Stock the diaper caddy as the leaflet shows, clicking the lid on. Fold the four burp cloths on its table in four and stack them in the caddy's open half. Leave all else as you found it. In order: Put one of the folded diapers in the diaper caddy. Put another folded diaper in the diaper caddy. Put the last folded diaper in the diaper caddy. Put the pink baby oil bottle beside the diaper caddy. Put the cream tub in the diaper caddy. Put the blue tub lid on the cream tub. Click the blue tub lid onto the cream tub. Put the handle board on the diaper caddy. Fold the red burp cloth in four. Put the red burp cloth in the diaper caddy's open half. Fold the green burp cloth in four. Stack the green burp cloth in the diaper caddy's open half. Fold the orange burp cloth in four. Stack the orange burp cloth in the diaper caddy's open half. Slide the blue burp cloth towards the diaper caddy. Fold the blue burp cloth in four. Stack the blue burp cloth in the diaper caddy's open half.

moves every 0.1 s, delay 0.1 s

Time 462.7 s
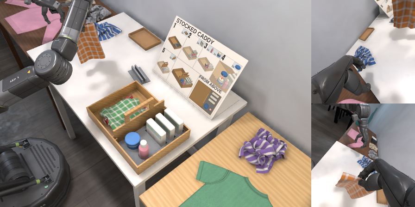C549 R419675513500600500454500589000t514537625i524551626m507552626r490543556l478541551e414656424 L367702569500600500406500467048t515485624i524421625m506422625r490460566l478461559e269674577

hold
hold
hold
hold
hold
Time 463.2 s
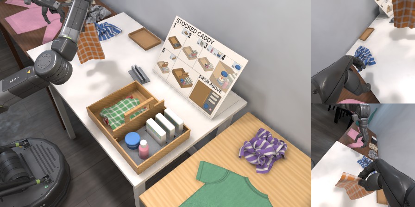C549 R419675513500600500454500589000t514537625i524551626m507552626r490543556l478541551e414657424 L367702569500600500406500467048t515485624i524421625m506422625r490460566l478461559e269674577

hold
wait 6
R501498498500502500500
R504497496500504500500e499497496
R508496492500506500500e499495492
R510495489500508500500
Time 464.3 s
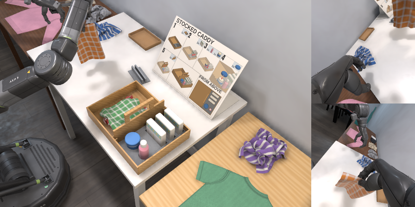C549 R420675512500600500456500590000t514537625i524551626m507552626r490543556l478541551e414656423 L367702569500600500406500467048t515485624i524421625m506422625r490460566l478461559e269674577

R513494487500511500500
R516493485500513499500
R517492485500514499500
R517492484500514500500
R517493484500514500500
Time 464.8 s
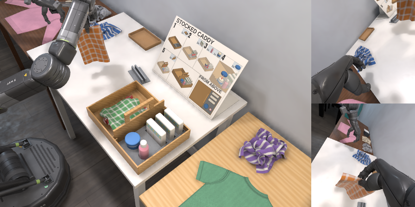C549 R427672506500600500474500597000t514537625i524551626m507552626r490543556l478541551e414654416 L367702569500600500406500467048t515485624i524421625m506422625r490460566l478461559e269674577

R517493484500514500500
R517492485500514499500e497494488
R517492485501514499500e496493486
R518493484500514500500
R518494483500514500500
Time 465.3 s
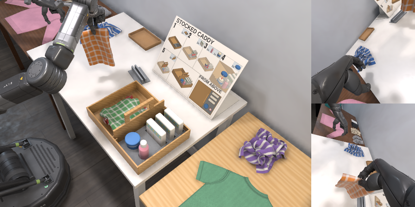C549 R436669499500600500499500600000t514537625i524551626m507552626r490543556l478541551e413652409 L367703569500600500406500467048t515485624i524421625m506422625r490460566l478461559e269674577

R519495483500514500500
R521496481500514499500
R524497479500514499500
R524498478500514500500
R525499478500514500500e498499491
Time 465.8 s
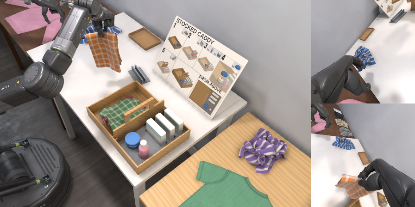C549 R447667490500600500524500597000t514537625i524551626m507552626r490543556l478541551e413652403 L367702569500600500406500467048t515485624i524421625m506422625r490460566l478461559e269674577

R526498478500514500500e497497492
R526498477500514500500
R525498477500514499500
R525499477500514499500
R526499477500514499500
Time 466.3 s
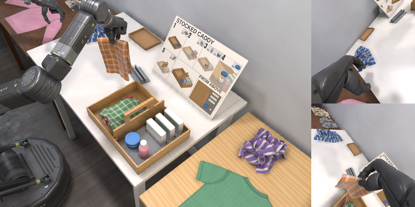C549 R461667479500600500547500588000t514537625i524551626m507552626r490543556l478541551e412652398 L367702569500600500406500467048t515485624i524421625m506422625r490460566l478461559e269674577

R526499477500514500500
R524499479500513500500
R522500480499512500500
R521501480499511500500e498498500
R520503481500509500500
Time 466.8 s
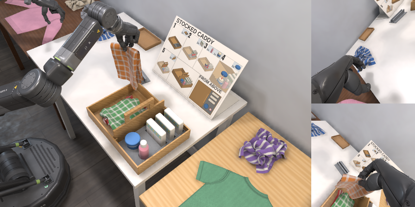C549 R474667468500600500567500575000t514537625i524551626m507552626r490543556l478541551e412653396 L367702569500600500406500467048t515485624i524421625m506422625r490460566l478461559e269674577

R518503482500507499500
R517506483500505499500
R516506483500504499500
R513508485500503500500
R511509488500503500500
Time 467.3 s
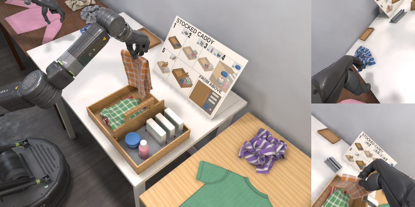C549 R484670459500600500575500566000t514537625i524551626m507552626r490543556l478541551e413654395 L367702569500600500406500467048t515485624i524421625m506422625r490460566l478461559e269674577

R507511492
R504512494500502500500
R501513497
R500512499
R499508500
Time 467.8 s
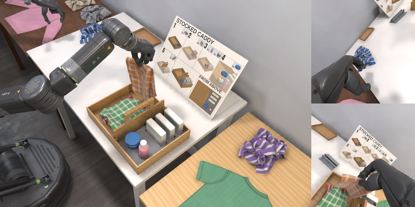C549 R488677455500600500577500563000t514537625i524551626m507552626r490543556l478541551e414657393 L367702569500600500406500467048t515485624i524421625m506422625r490460566l478461559e269674577

R498505500
hold
hold
hold
hold
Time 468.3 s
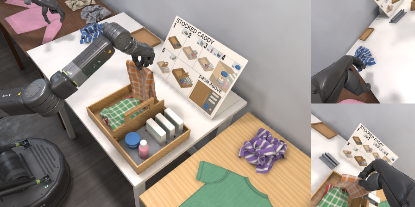C549 R488680455500600500577500563000t514537625i524551626m507552626r490543556l478541551e414659392 L367702569500600500406500467048t515485624i524421625m506422625r490460566l478461559e269674577

hold
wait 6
R498500501
R497502501
R495506500
R493508498e498501491
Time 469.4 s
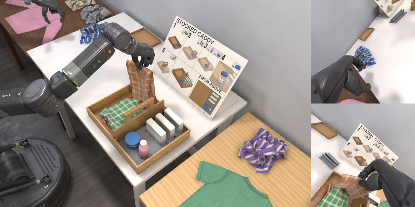C549 R488680455500600500577500563000t514537625i524551626m507552626r490543556l478541551e414659391 L367702569500600500406500467048t515485624i524421625m506422625r490460566l478461559e269674577

R491510497
R490510495
R489511494500499500500
R489511493
R489510492
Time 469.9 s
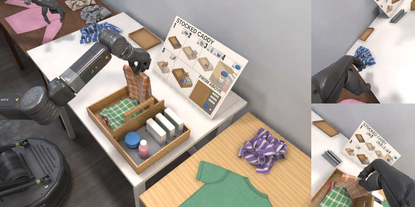C549 R484686453500600500577500564000t514537625i524551626m507552626r490543556l478541551e413661385 L367702569500600500406500467048t515485624i524421625m506422625r490460566l478461559e269674577

R489510491500500499500
R488510491
R489511491501500499500
R489512492502500499500
R489512491502500498500
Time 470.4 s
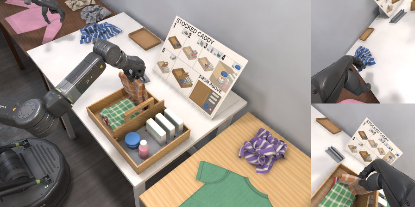C549 R479692449501600501577499564000t514537625i524551626m507552626r490543556l478541551e411666376 L367702569500600500406500467048t515485624i524421625m506422625r490460566l478461559e269674577

R489511492
R490511492501500498500
R490512492501500498500
R490512491502500498500
R489512491502500498500
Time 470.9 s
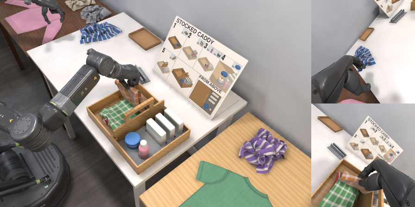C549 R474699445505600503577494564000t514537625i524551626m507552626r490543556l478541551e408673367 L367702569500600500406500467048t515485624i524421625m506422625r490460566l478461559e269674577

R489511492502500498500
R490511492
R490512492502500498500
R489512492502500498500
R489511492502500498500
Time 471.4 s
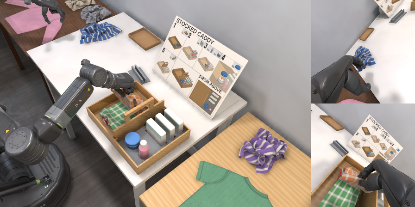C549 R470706441508599507576490564000t514537625i524551626m507552626r490543556l478541551e404680359 L367702569500600500406500467048t515485624i524421625m506422625r490460566l478461559e269674577

R490511492502500497500
R490512491502500497500
R489512491502500497500
R489511491503500497500
R489511491503500497500
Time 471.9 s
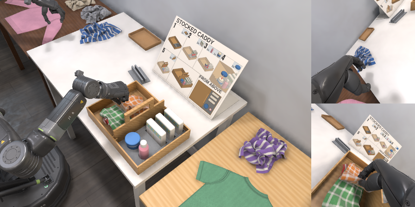C549 R465712436513599510576484563000t514537625i524551626m507552626r490543556l478541551e398688352 L367702569500600500406500467048t515485624i524421625m506422625r490460566l478461559e269674577

R489511491503500497500
R489512491502500497500
R489511492503500496500e484519489
R488511492503500496500e483522489
R488510491504500495500
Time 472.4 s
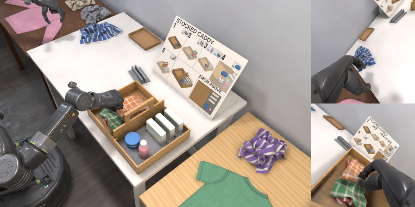C549 R461719432518597515575476562000t514537625i524551626m507552626r490543556l478541551e391696346 L367702569500600500406500467048t515485624i524421625m506422625r490460566l478461559e270674577

R489509491504500495500
R490507493504500496500
R492504495503500497500
R495502497
R497501499501500499500
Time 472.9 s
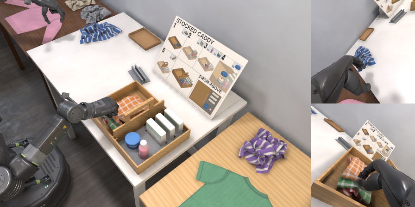C549 R456723428526594521572467560000t514537625i524551626m507552626r490543556l478541551e382705341 L367702569500600500406500467048t515485624i524421625m506422625r490460566l478461559e270674577

hold
hold
hold
R498499499
R497499498
R496499497500500499500
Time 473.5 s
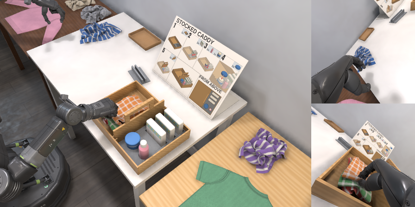C549 R456724428526594522572465560000t514537625i524551626m507552626r490543556l478541551e381706341 L367702569500600500406500467048t515485624i524421625m506422625r490460566l478461559e270674577

R495499497
R495499497
R495499496
R495499497
R496498498501500499500
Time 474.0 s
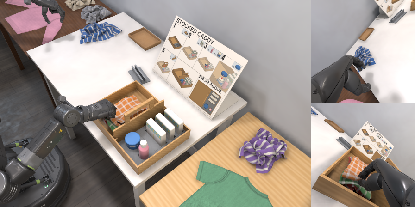C549 R454724426527594522572465560000t514537625i524551626m507552626r490543556l478541551e378708340 L367702569500600500406500467048t515485624i524421625m506422625r490460566l478461559e270674577

hold
hold
hold
Rt506537481i495483492m498484490r500500501
Rt503520491i498496497m499496495r500498503l500499501
Rt502498498i500511500m500510499r500499505l501498505
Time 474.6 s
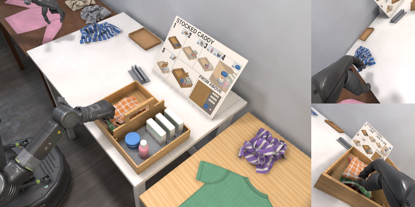C549 R453724426528593523572464560000t514537625i524551626m507552626r490543556l478541551e377709339 L367702569500600500406500467048t515485624i524421625m506422625r490460566l478461559e270674577

Rt502490499i501515500m500514500r500498506l501498508
Rt502487500i500515500m500514501
Ri500509500m500508501r500500502
Rt500496501i500502500m500502501r500500502
Rt500500501m500499500l500500501
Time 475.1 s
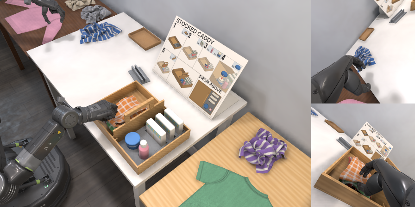C549 R453724426528593523572464560025t515527624i523567626m506567625r490541563l479539559e377709339 L367702569500600500406500467048t515485624i524421625m506422625r490460566l478461559e270674577

Rr500500502
Rr500500502
hold
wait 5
R498496500499500500500
R497493499499501501500
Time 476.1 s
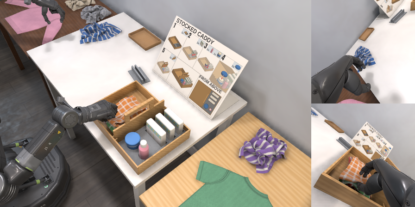C549 R453724426528593523572464560024t515527625i524567626m506566625r490541566l479539560e377709339 L367702569500600500406500467048t515485624i524421625m506422625r490460566l478461559e270674577

R496488498499500502500
R495483498498500503500
R495477499496500504500e512494505
R495473500495500506500
R496472502494500507500
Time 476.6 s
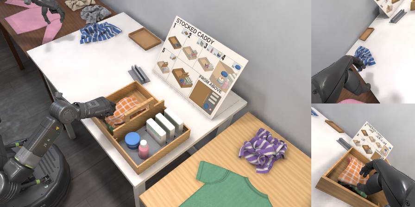C549 R451718425524595520573469560024t515527625i524567626m506566625r490541566l479539560e380707340 L367702569500600500406500467048t515485624i524421625m506422625r490460566l478461559e269674577

R497473505493500508500
R499473509493499508500
R499474513494498508500
R500477517494497506500
R500478519495497505500
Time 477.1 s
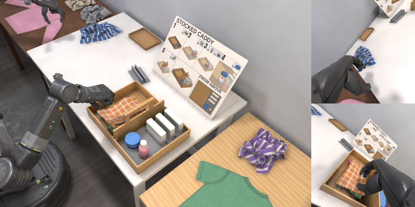C549 R450705428511599509576486564024t515527625i524567626m506566625r490541566l479539560e392695346 L367702569500600500406500467048t515485624i524421625m506422625r490460566l478461559e269674577

R500479521496497505500
R500481520496497504500
R500483518497497503500
R500485515497498503500
R500489511498499502500
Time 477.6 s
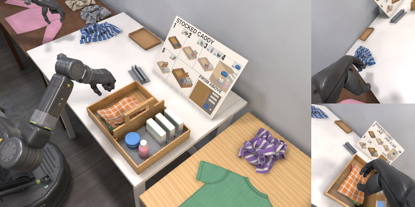C549 R451695437502600502573497569024t515527625i524567626m506566625r490541566l479539560e401681356 L367702569500600500406500467048t515485624i524421625m506422625r490460566l478461559e269674577

R499492507499499501500
R499495503
hold
hold
hold
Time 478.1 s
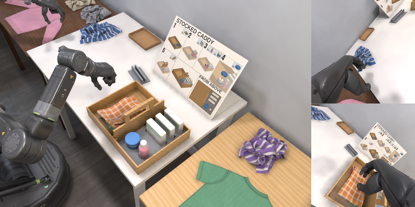C549 R451692440500600500572500570024t515527625i524567626m506566625r490541566l479539560e403678359 L367702569500600500406500467048t515485624i524421625m506422625r490460566l478461559e269674577

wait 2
L502501500500499500500
L506503501
L512507503500497499500
L516510504500495499500
L521514505500494500500
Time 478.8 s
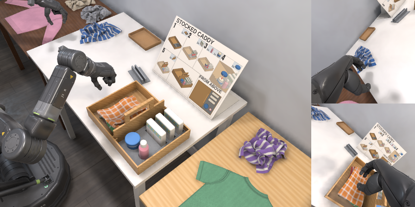C549 R451692440500600500572500570024t515527625i524567626m506566625r490541566l479539560e403678359 L371705570500600500407500464048t515485624i524421625m506422625r490460566l478461559e272674577

L525517505501494500500
L527518506501493499500
L528517506500493499500e527501496
L527517506500493499500
L527517506501493499500
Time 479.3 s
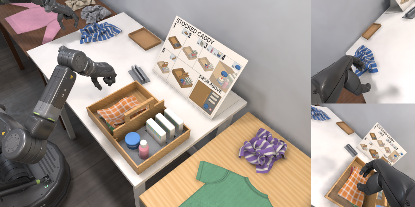C549 R451692440500600500572500570024t515527625i524567626m506566625r490541566l479539560e403678359 L385714573500600500412500453048t515485624i524421625m506422625r490460566l478461559e284676576

L525520505501494499500
L522521505500495499500
L518524504500496499500
L515526504
L511526502
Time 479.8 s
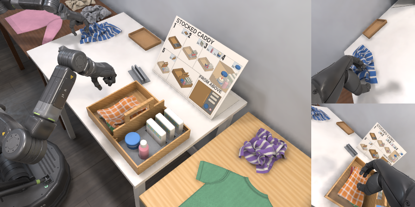C549 R451692440500600500572500570024t515527625i524567626m506566625r490541566l479539560e403678359 L397725575501600501416501445048t515485624i524421625m506422625r490460566l478461559e296680574

L507522501500499499500
L504517501e506506499
L502510501
L501504500
hold
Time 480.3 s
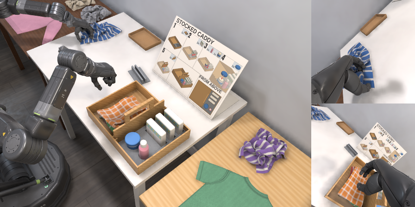C549 R451692440500600500572500570024t515527625i524567626m506566625r490541566l479539560e404678359 L400734576502600501417502444048t515485624i524421625m506422625r490460566l478461559e300684573

hold
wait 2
L498499501
L498499502
hold
hold
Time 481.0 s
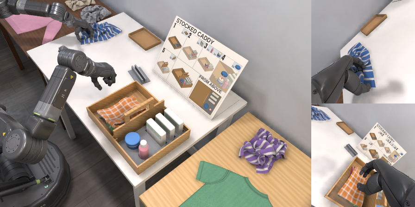C549 R451692440500600500572500570024t515527625i524567626m506566625r490541566l479539560e404678359 L400735576502600501417502445048t515485624i524421625m506422625r490460566l478461559e300685573

L498499500
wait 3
L499500500
hold
L499502500
L499502500
L499503499
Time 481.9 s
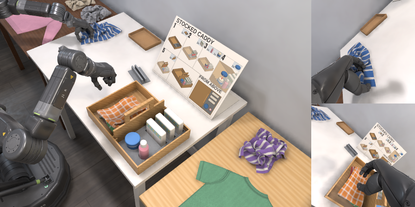C549 R451692440500600500572500570024t515527625i524567626m506566625r490541566l479539560e404678359 L400735576502600501417502444048t515485624i524421625m506422625r490460566l478461559e300685573

L499503499500501500500
hold
L499501500
Lm501499501
hold
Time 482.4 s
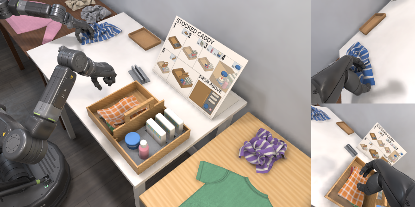C549 R451692440500600500572500570024t515527625i524567626m506566625r490541566l479539560e404678359 L400737576502600501416502445048t515485624i524421625m506422625r490460566l478461559e300686573

L498500500
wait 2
L499500500500500501500
hold
Lt500495500i500505500m499506500
hold
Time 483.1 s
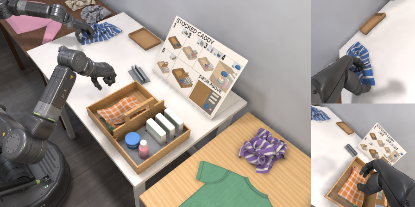C549 R451692440500600500572500570024t515527625i524567626m506566625r490541566l479539560e404678359 L400737576501600501416501445048t515485624i524421625m507421626r490460566l478461559e300686573

Li500505500
Lt500496500i500505500m500505500
Lt500496500i500505500m500505500
Li500505500m500505500
Lt500496500i500505500m500505500
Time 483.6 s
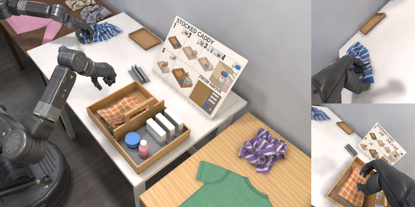C549 R451692440500600500572500570024t515527625i524567626m506566625r490541566l479539560e404678359 L400737576501600501416501445035t515479624i524429625m506430625r490460566l478461559e300686573

Lt500496500i500505500m500505500
Lt500496500i500505500m500505500
Lt500495500i500505500m500505500
Lt500495500i500505500m500505500
Lt500495500i500506500m500505500
